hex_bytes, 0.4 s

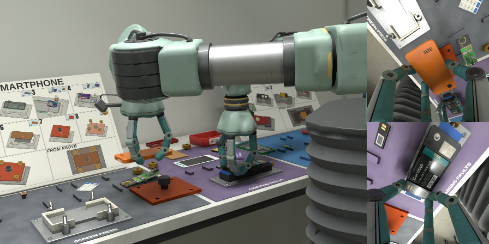R 117 340 1040, 0 100 0, 54 0 -84, 34, tips 0 -56 146, 3 7 146, -8 7 145. L -98 268 953, 0 100 0, -53 0 85, 55, tips 0 47 148, 23 -20 146, -21 -20 147. Base. Camera 379, -1 20 98, 100 5 0

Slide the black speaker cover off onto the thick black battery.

80380B7EC8137EE802BF380082D7EB7DF7FF7D082280D7DC7FE7FC7FD800800800B6D800800800800800800800800800800800800
